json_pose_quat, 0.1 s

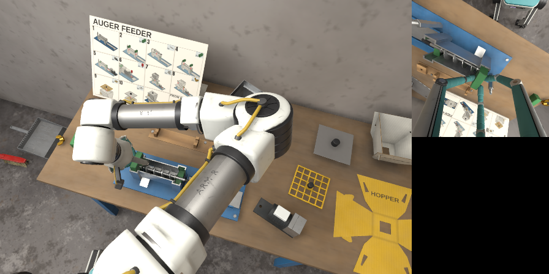R 425 -154 106, 30 -10 -95, 36 93 1, 22, tips 0 -21 202, 14 7 200, -13 8 200. Base. Camera 72 -327 933, 46 -6 -89, -5 -100 4
{"arm": {"position": [0.425, -0.154, 0.106], "rotation": [0.159, 0.181, 0.970, -0.023], "gripper": 0.022, "thumb": [0.000, -0.021, 0.202], "index": [0.014, 0.007, 0.200], "middle": [-0.013, 0.008, 0.200]}, "base": [0.000, 0.000, 0.000]}

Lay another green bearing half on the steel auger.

{"arm": {"position": [0.424, -0.153, 0.103], "rotation": [0.178, 0.181, 0.967, -0.023], "gripper": 0.007, "thumb": [0.000, -0.016, 0.201], "index": [0.011, 0.004, 0.199], "middle": [-0.010, 0.004, 0.199]}}
